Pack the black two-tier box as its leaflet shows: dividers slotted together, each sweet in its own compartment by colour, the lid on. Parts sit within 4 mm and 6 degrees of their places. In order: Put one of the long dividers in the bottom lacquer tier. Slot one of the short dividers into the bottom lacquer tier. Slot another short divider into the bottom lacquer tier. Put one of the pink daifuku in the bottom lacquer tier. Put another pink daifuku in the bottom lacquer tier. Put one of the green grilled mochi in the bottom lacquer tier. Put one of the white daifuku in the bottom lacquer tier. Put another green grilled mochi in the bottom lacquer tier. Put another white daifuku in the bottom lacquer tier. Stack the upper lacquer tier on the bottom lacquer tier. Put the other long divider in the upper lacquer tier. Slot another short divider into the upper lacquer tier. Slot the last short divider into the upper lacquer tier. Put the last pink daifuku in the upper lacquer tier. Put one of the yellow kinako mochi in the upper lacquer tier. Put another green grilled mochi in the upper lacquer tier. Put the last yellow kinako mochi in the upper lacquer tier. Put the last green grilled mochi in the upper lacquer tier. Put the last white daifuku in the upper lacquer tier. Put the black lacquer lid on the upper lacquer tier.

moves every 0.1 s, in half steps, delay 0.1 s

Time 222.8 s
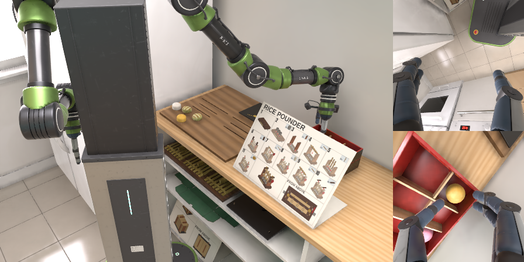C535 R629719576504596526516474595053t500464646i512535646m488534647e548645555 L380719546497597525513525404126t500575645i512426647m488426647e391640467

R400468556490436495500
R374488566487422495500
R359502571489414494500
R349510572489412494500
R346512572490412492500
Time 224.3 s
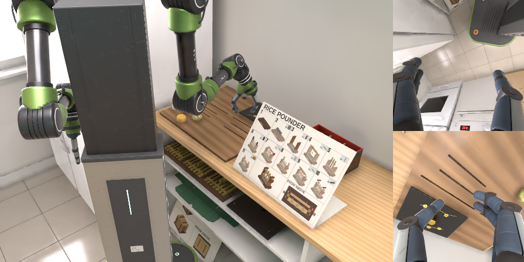C535 R546721616496600504400496505054t500464646i512535646m488535647e491665537 L380719546497597525513525404126t500575645i512426647m488426647e390640466

R344530563500416492500
R345534565502416493500
R353536564502418493500
R361538561502422493500
R379538554502432493500
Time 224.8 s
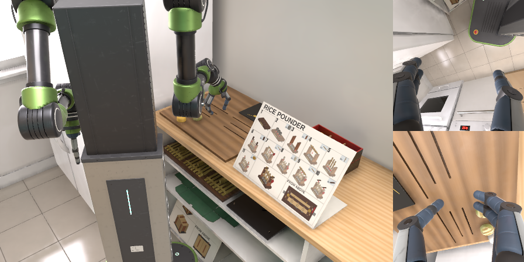C535 R519726627501600502411502455054t500464646i512535646m488535647e491665533 L380719546497597525513525404126t500575645i512426647m488426647e390640466

R399536546502442496500
R423528537503456497500
R445522529501468499500
R467514517
R483508508501490501500
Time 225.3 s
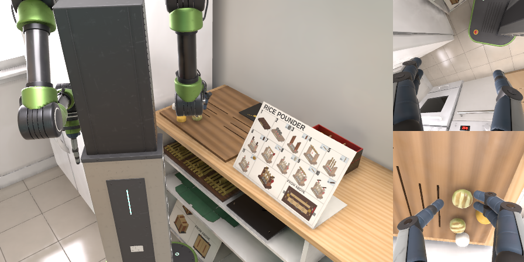C535 R499733637504600504436505424054t500464646i512535646m488535647e492665537 L380719546497597525513525404126t500575645i512426647m488426647e390640466

hold
hold
hold
hold
hold
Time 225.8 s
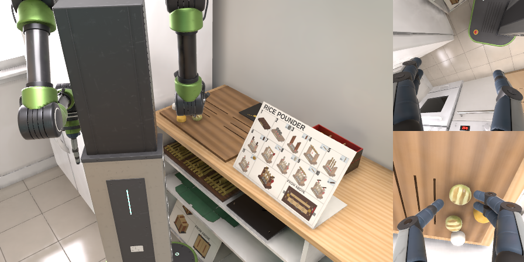C535 R497734637503600504438505422054t500464646i512535646m488535647e492665537 L380719546497597525513525404126t500575645i512426647m488426647e390640466

hold
hold
R503500500
hold
hold
R500500500
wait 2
R497514497
R495528494
R496538493
